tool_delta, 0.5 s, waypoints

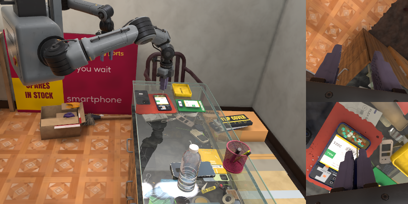R 123 693 1376, 1 100 0, 55 -1 83, 9. L -235 661 1650, 0 100 0, 83 0 56, 50. Base. Camera 1723, 5 50 87, 100 -9 0

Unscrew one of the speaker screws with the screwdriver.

R504432501500500500491 L500500500 B500500500
